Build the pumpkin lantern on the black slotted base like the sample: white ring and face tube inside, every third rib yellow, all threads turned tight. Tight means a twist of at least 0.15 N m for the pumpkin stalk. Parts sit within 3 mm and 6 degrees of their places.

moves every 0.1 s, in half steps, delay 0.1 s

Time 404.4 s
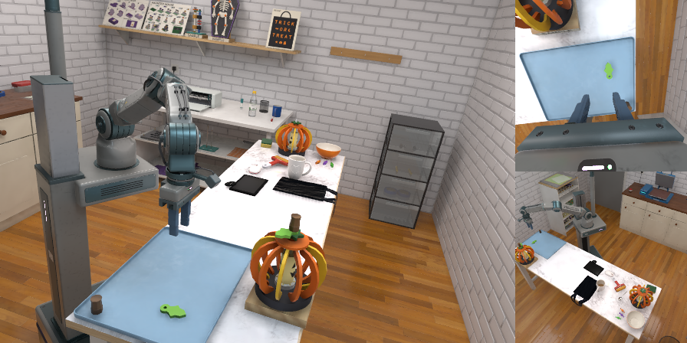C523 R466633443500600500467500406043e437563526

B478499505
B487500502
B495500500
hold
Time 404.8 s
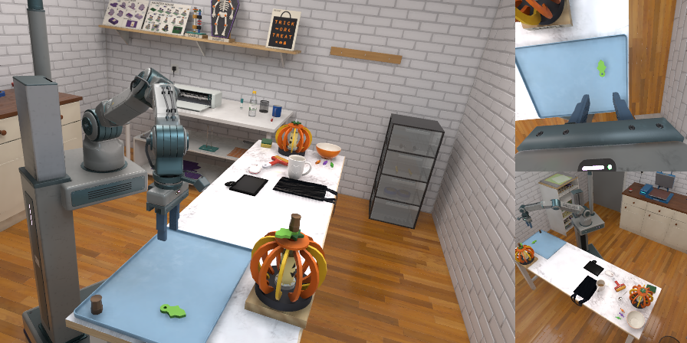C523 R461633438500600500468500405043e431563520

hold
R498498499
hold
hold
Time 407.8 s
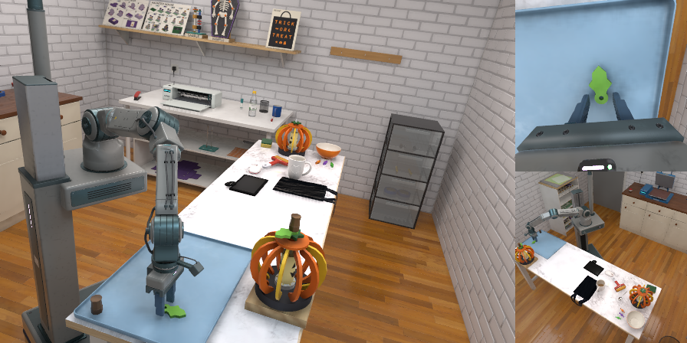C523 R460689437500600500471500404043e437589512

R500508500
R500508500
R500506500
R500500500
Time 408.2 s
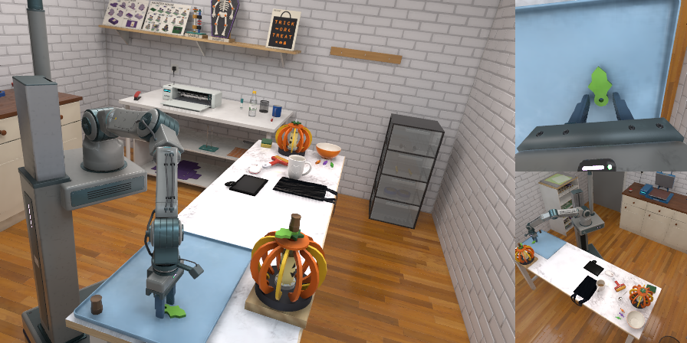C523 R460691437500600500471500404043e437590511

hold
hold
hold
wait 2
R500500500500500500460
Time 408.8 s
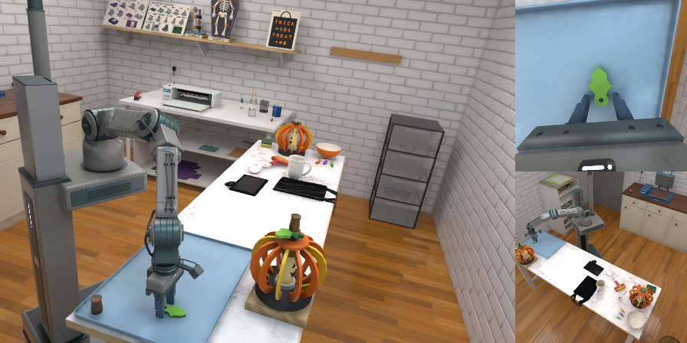C523 R460691437500600500471500404043e437590511

R500500500500500500460
R500500500500500500472
hold
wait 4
R499478502
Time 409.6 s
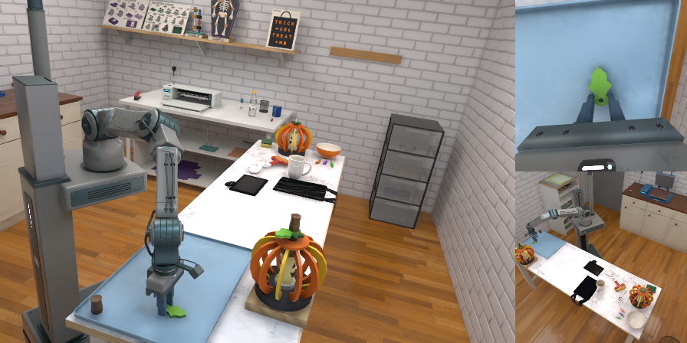C523 R460691437500600500471500404025e437590511

R500454506
R506446524500498500500
R516454548
R527462572500494500500
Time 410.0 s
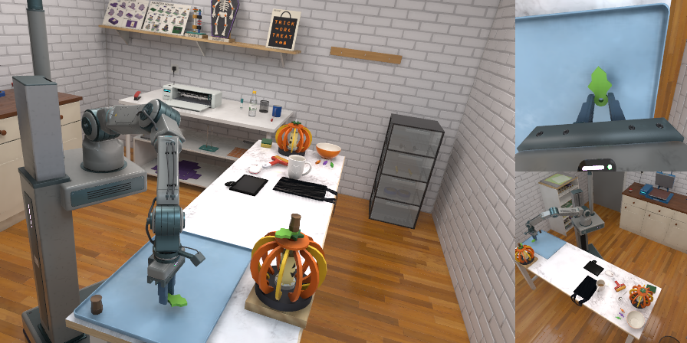C523 R461682441500600500472500404025e438583514

R532466592502492501500
R534470601502490501500
R533474603502488501500
R533476603501486502500
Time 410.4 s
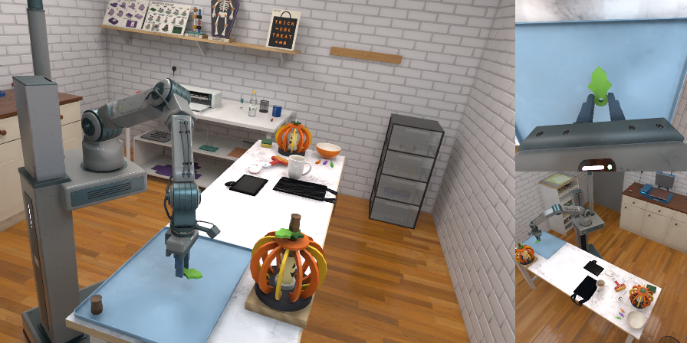C523 R468675461500600500478500402025e442570528

R533476603501486502500
R533476603502488501500
R534476601502488501500
R534478601502488501500
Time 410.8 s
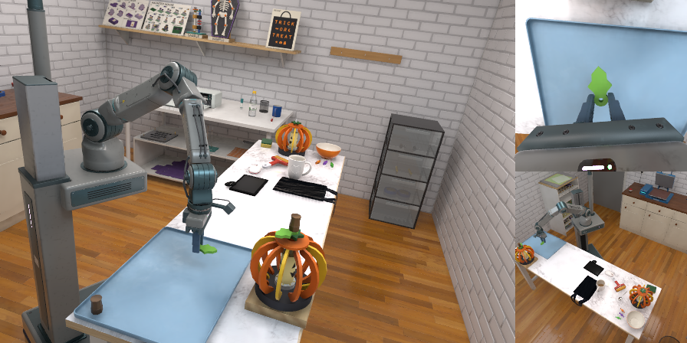C523 R475670483499600501488501401025e444559544

R533478603502488501500
R533478603502486501500
R535478603502486501500
R535480603502488501500
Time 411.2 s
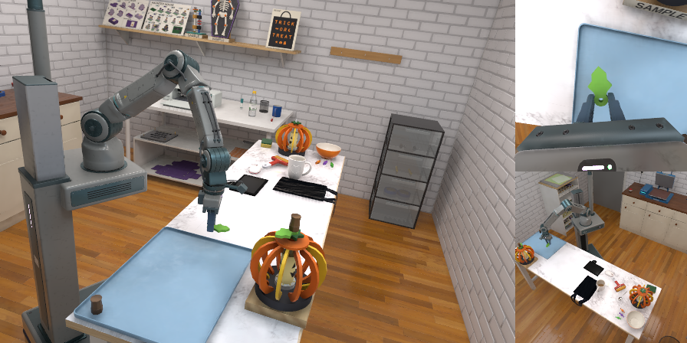C523 R482665505499600502498502400025e444552559

R533478603502488501500
R533478603502486501500
R533478603501486502500
R533480603501488502500
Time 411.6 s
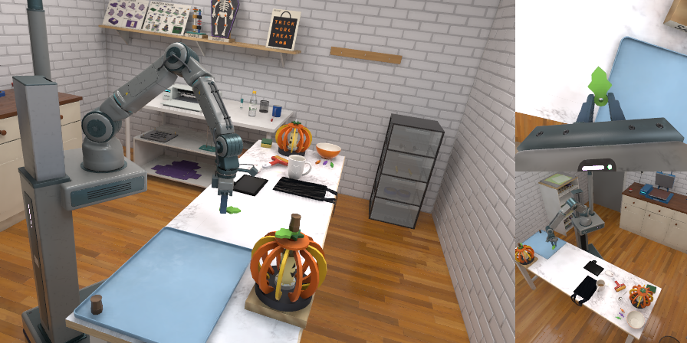C523 R489660528498600502508503400025e441547573

R534480601500488500500
R534478601500488500500
R533478603502486501500e486490542
R533480603502486501500
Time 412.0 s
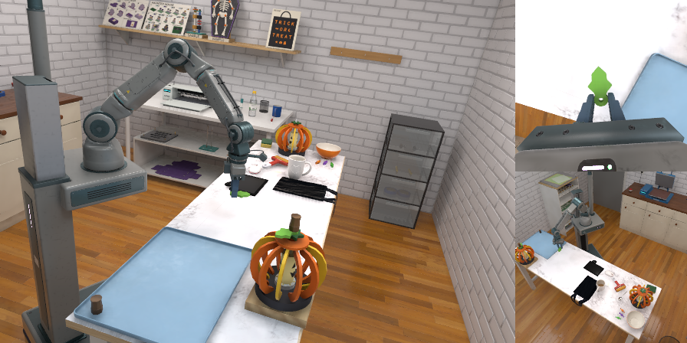C523 R497655550497600502517503401025e439545586

R536480602502488501500
R533480603502488501500
R533478603502486501500
R532478600502488501500
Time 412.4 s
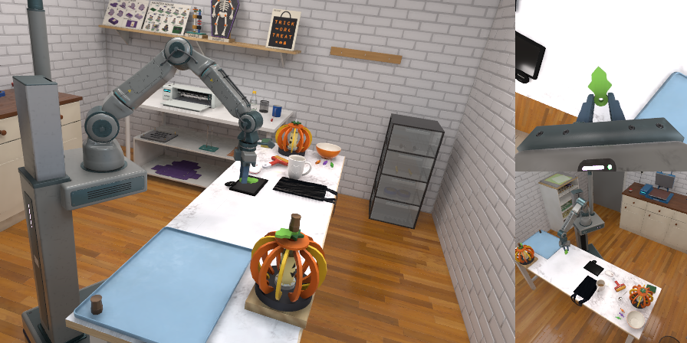C523 R504651572497600503526504404025e437544595

R532482594500492500500
R526486576
R516490552
R508494525
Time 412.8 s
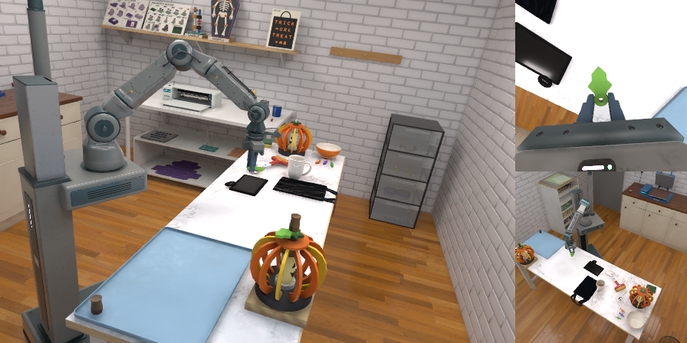C523 R510647590496600503531504405025e436546603

hold
hold
R500500500
hold
hold
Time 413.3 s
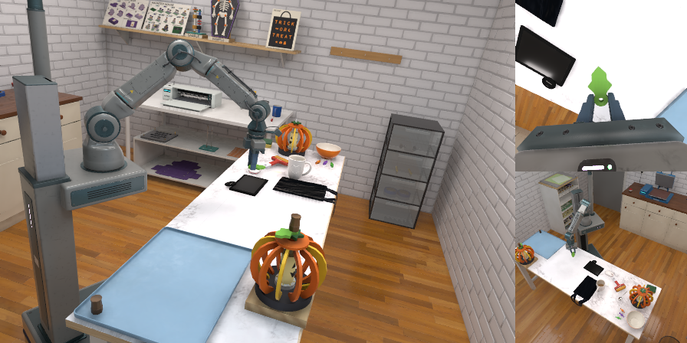C523 R510647593496600503531504405025e436547604

hold
B502500501
B507500502
B516500505
B525500508
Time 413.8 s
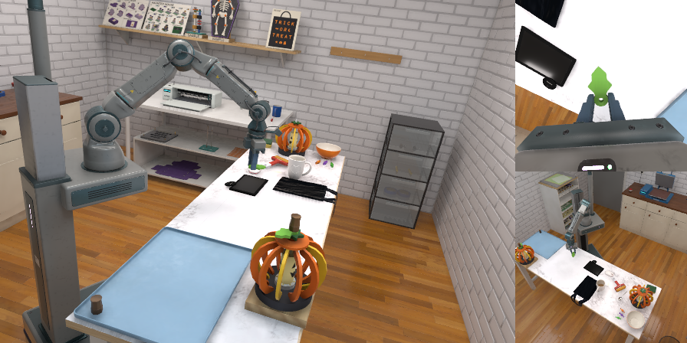C523 R511647593496600503531504405025e437547605

B533500512
B540501514
B546501516
B553501516
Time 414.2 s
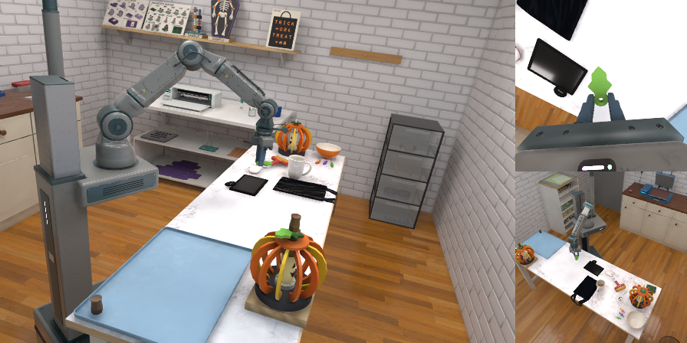C523 R520647607496600503534504406025e445547617

B558501516
B563501519
B566501520
B569501521
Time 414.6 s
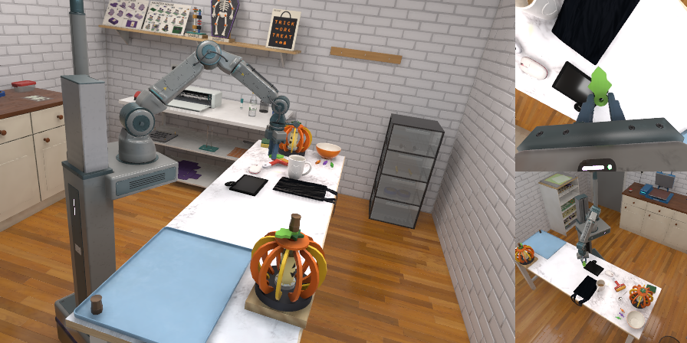C523 R534647634496600503539504408025e459547639

B570502522
B571502523
B570502521
B569501519
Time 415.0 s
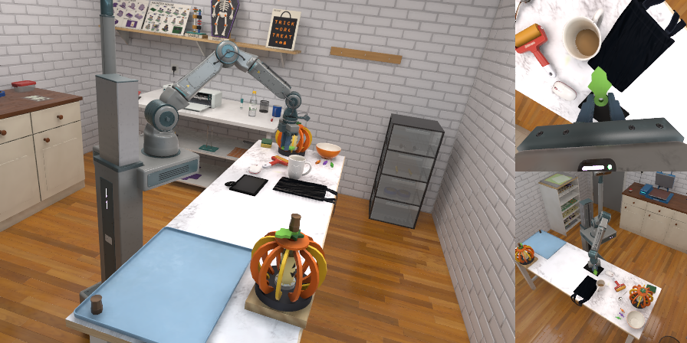C523 R550647668496600502545504411025e475547668

B567501519
B564501520
B559501520
B553501517
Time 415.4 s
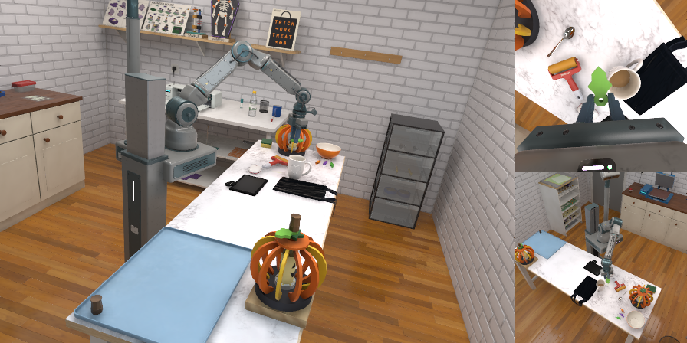C523 R564647700496600502550504414025e489547696

B547501514
B541501512
B534501510
B526501507
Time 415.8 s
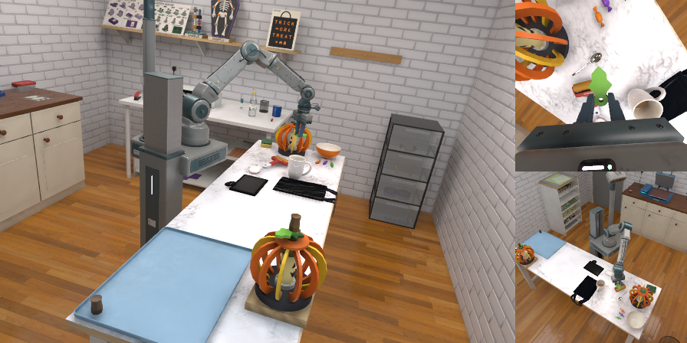C523 R572647725496600502555504416025e497547717

B518500504
B509500501
hold
hold
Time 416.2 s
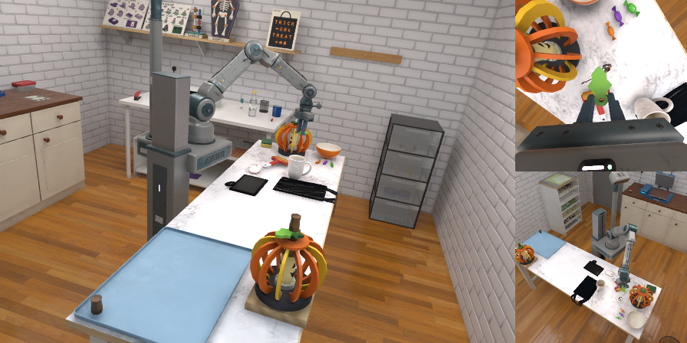C523 R576647734496600502556504417025e501547725

hold
hold
R489486516500498500500 B500500500
R478470533500496500500
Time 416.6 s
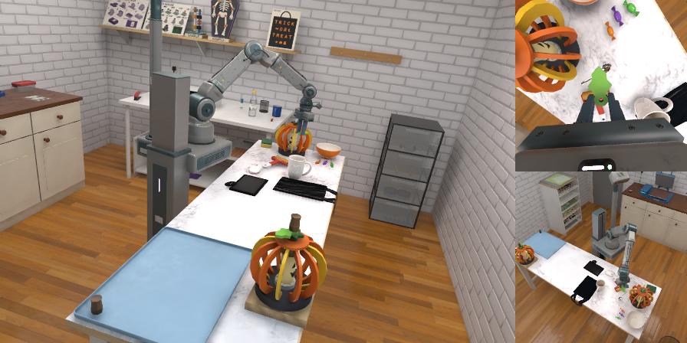C523 R575647734496600502556504417025e501547725

R468458553499492498500
R463454566499490498500
R458456575499488498500
R458464582499488498500
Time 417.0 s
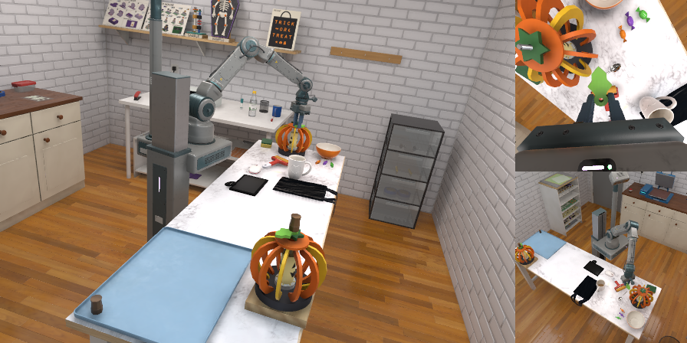C523 R569639744497600501560503420025e493543727

R464478583499488498500
R467490580499488498500
R474498563499492498500
R483502545
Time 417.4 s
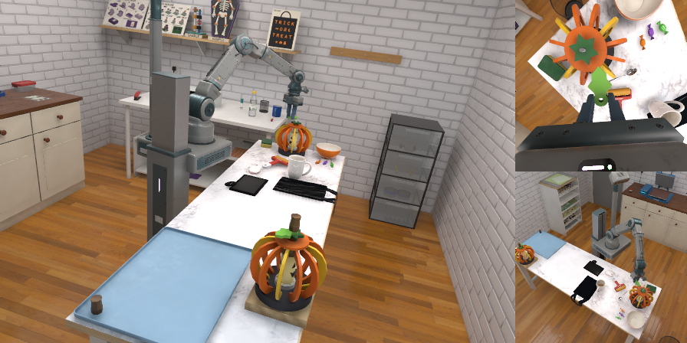C523 R561634762499600500567500426025e486541732

R492502523
hold
hold
hold
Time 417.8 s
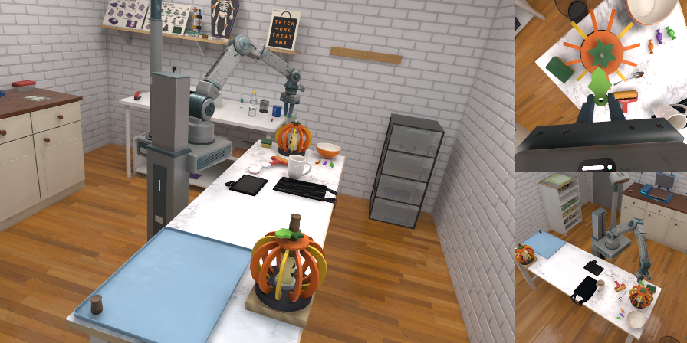C523 R559634768500600499568500427025e484542735

hold
hold
hold
R520498516500498500500
R543496531
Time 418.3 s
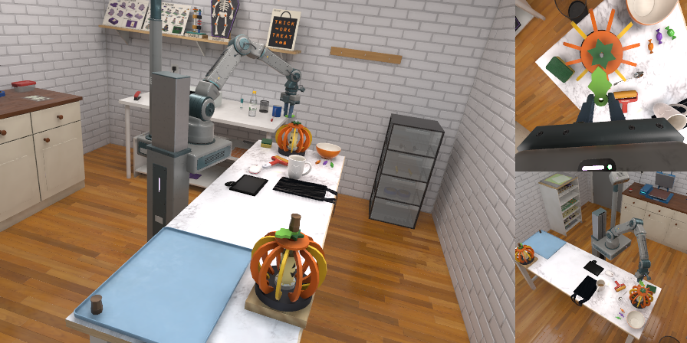C523 R559634768500600499568500427025e484542735

R554498538500498500500
R550500537
R539502530502498499500
R529506523
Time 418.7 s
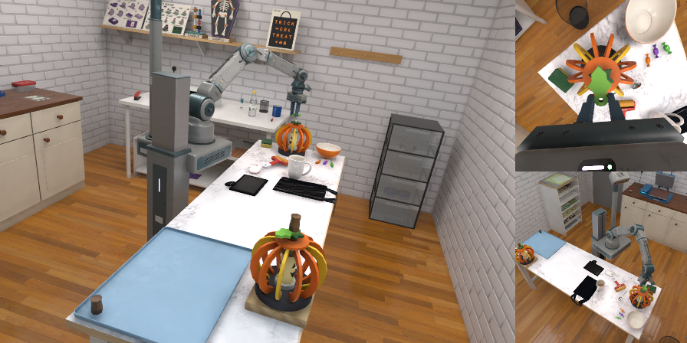C523 R570633776500600499569500428025e492551739

R520510516
R514512510
R507514504500498500500
R501514502
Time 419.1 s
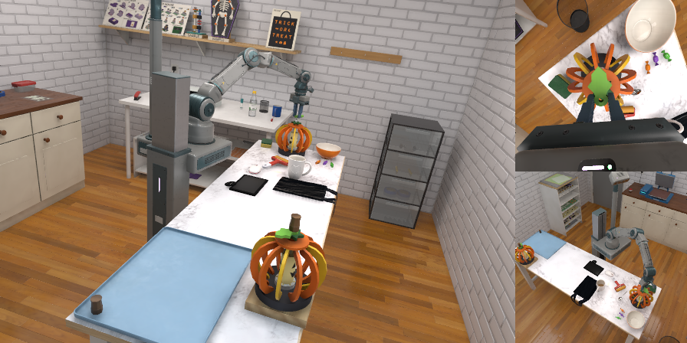C523 R574636779500600500570500428025e497557740

R499514502
R500512500
R500508500
hold
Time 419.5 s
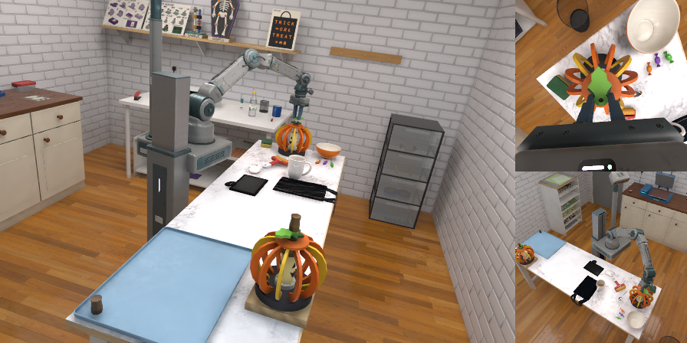C523 R574639779500600500570500429025e497558741

hold
hold
R501510498
R500520500
R500522500
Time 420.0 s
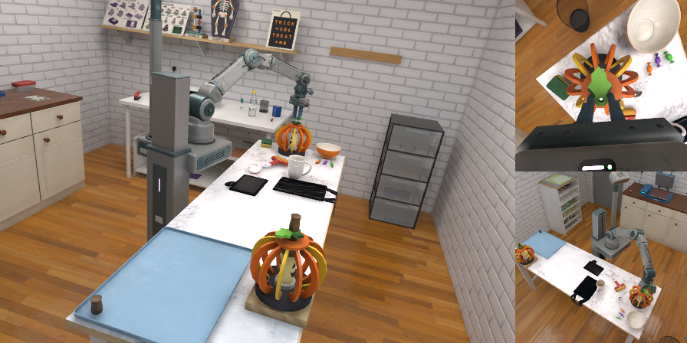C523 R574639779500600500570500429025e497558741

R500514500
R500506500
hold
hold
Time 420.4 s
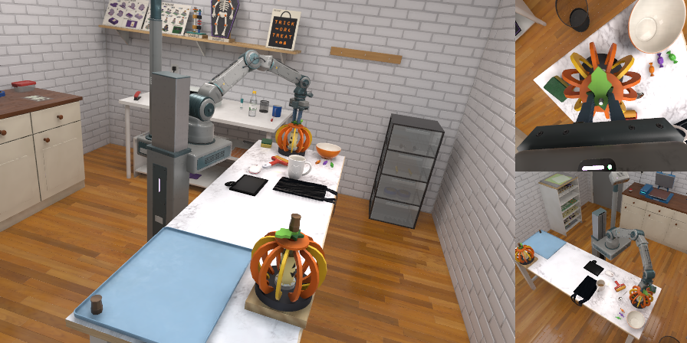C523 R574643779500600500570500429025e498560742

hold
R500504500
R500506500
R500500500
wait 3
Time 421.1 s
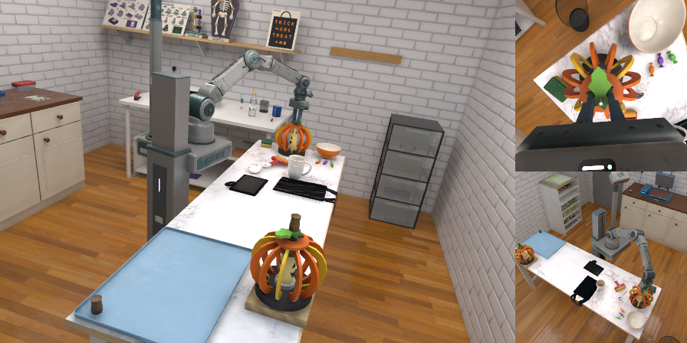C523 R574643779500600500570500429025e498560742

hold
hold
hold
R500500500500500500517
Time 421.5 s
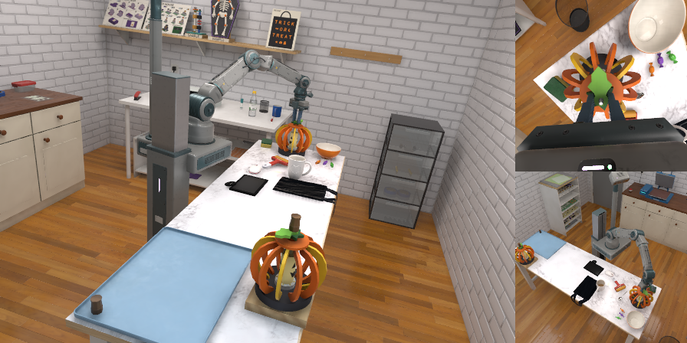C523 R574643779500600500570500429025e498560742

hold
hold
hold
R500494500
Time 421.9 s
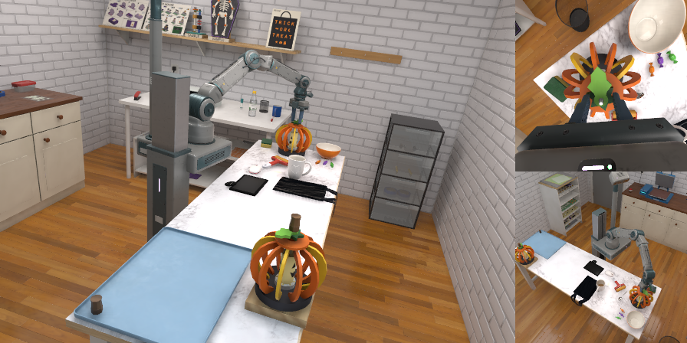C523 R574643779500600500570500429042e498560742

R501474498
R495458488
R483458464500498500500
R474470439500494500503
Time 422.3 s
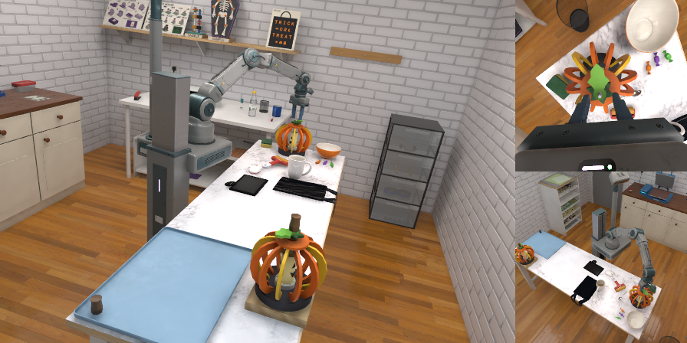C523 R573637777500600500570500429042e497557740

R468484414500490500500
R466498399500486500500
R466506393499482502500
R468510391499480502500
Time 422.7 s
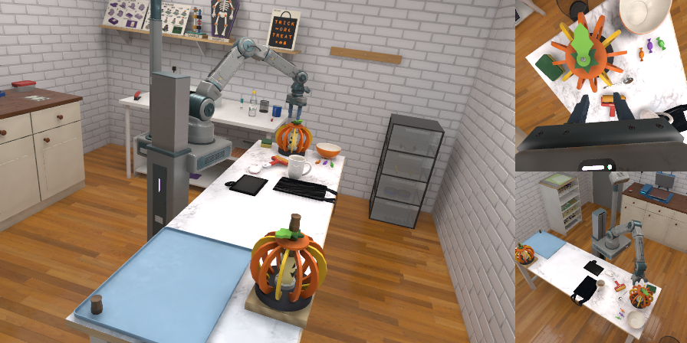C523 R566634758500600501576500435045e490544732

R470514392500478500500
R470516392500478500500
R470516394498480501500
R472516394498480501500
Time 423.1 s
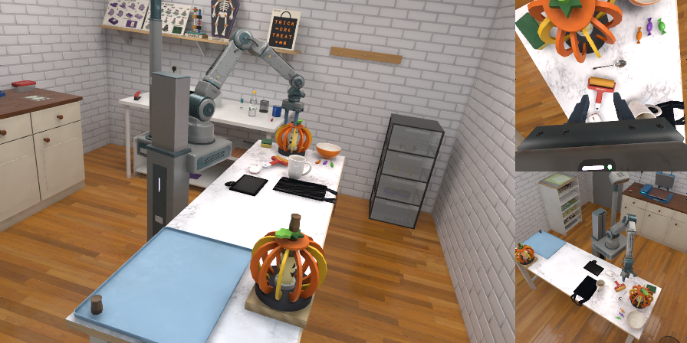C523 R560637735500600501586501448045e486534721

R472516394500480500500
R470516392500480500500
R470516392499478502500
R470516392499478502500
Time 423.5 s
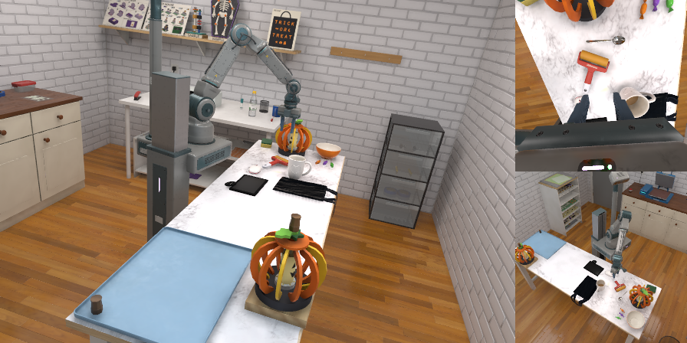C523 R553641711499600500593501462045e484529710

R470516392499480502500
R470516392500480500500
R470516394498478499500
R472516392498478499500
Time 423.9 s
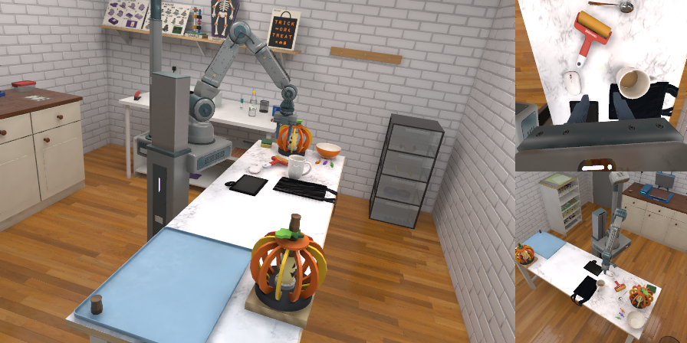C523 R547645688499600501597501478045e484526699

R472516392499480502500
R470518392499480502500
R470518392500478500500
R470516394500478500500e513502447
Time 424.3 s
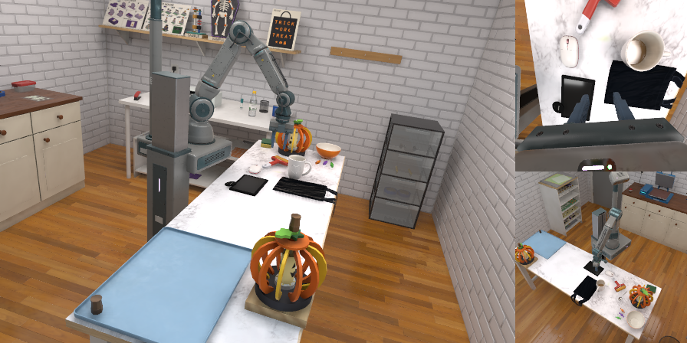C523 R541648665498600500600502493045e486525690

R470516392498480501500e515504446
R470516392498480501500e517508449
R470516394500478500500
R470516394500480500500
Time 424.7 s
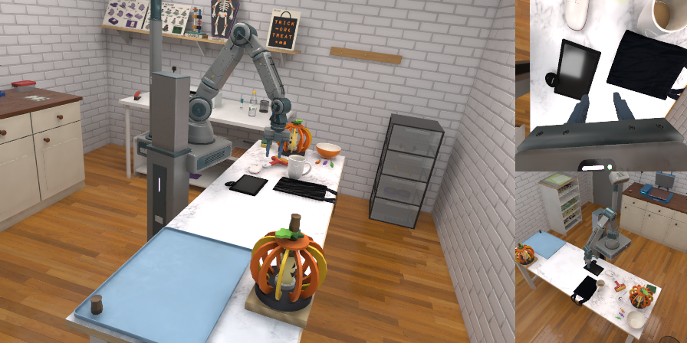C523 R534652641497600500600503509045e489526678

R472516394498484499500
R473516403498488501500
R479512426
R485506450500498500500
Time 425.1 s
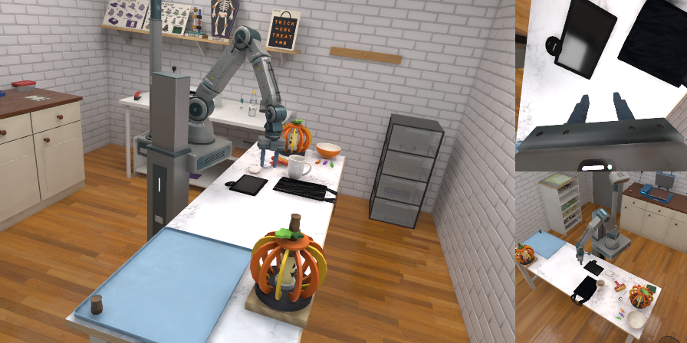C523 R528655620497600499598503520045e493530666

R492502475
hold
hold
hold
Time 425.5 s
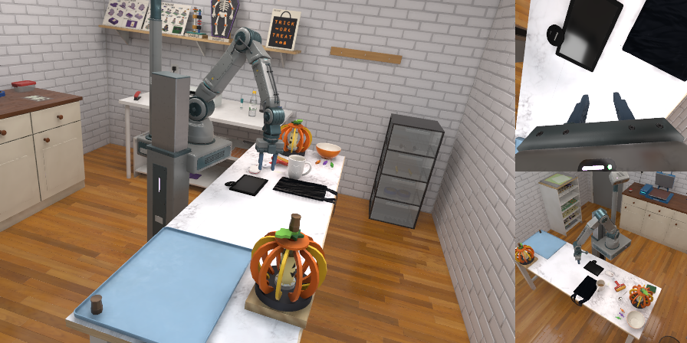C523 R527656615497600500598503520045e494531662

hold
B499500500
B495500498
B487500496
B478500493
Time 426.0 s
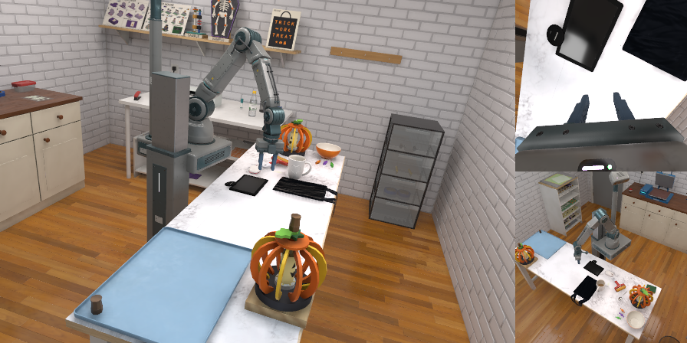C523 R527656615497600499598503520045e494531662

B470500490
B462500488
R500500500 B455501486
B449501484
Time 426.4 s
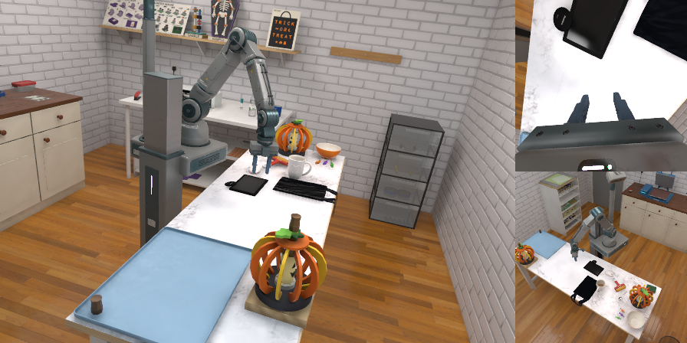C523 R519656602497600499598503518045e487531650

B444501483
B439501483
B435501481
B432501480
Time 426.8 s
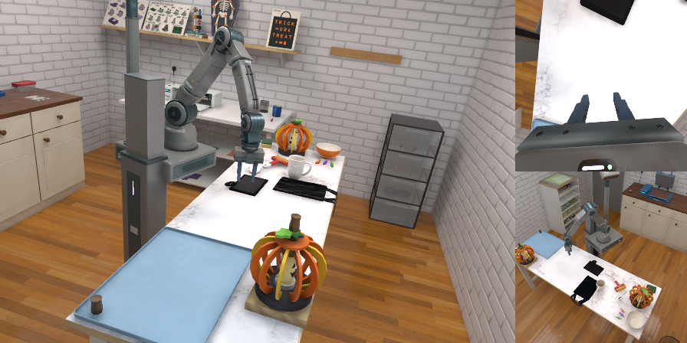C523 R504656577497600500599503513045e474531627

B430501479
B429502478
B429502478
B430501480
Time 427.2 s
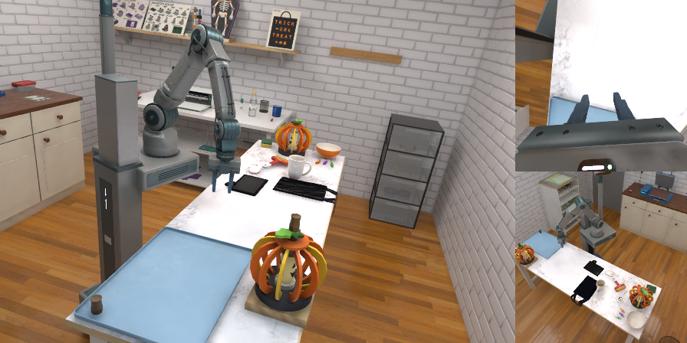C523 R482656547497600500600503506045e456531599

B432501482
B435501481
B439501481
B444501484
